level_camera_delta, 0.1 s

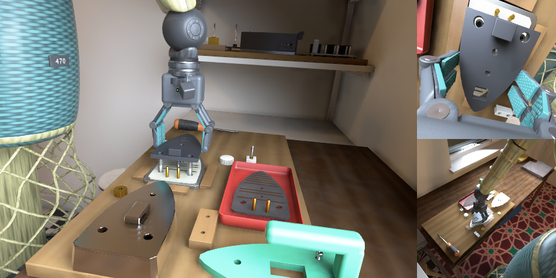R -46 206 600, 1 100 0, -99 1 13, 90. Camera 280, 2 31 95, 100 -5 0

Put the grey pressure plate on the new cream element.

R501500500499500499490
